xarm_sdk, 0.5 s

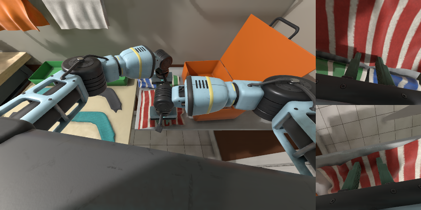R 401 23 801, 1 -1 -100, -18 98 -1, 35. L 613 59 802, 0 0 -100, -18 98 0, 33. Base. Head 9 57. Camera 181 11 1302, 53 9 -84, 16 -99 0
right.set_servo_cartesian([401.5, 23.0, 800.9, -179.4, 0.5, -169.5])
right.set_gripper_position(269)
left.set_servo_cartesian([612.9, 59.0, 802.0, -179.8, 0.2, -169.7])
left.set_gripper_position(254)
base.move(0.0, 0.0, 0.0)
head.move(9.2, 57.2)

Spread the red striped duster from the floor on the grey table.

right.set_servo_cartesian([400.3, 23.8, 796.3, -179.4, 0.5, -169.5])
left.set_servo_cartesian([615.4, 61.2, 797.0, -179.8, 0.2, -169.7])
head.move(9.1, 57.2)
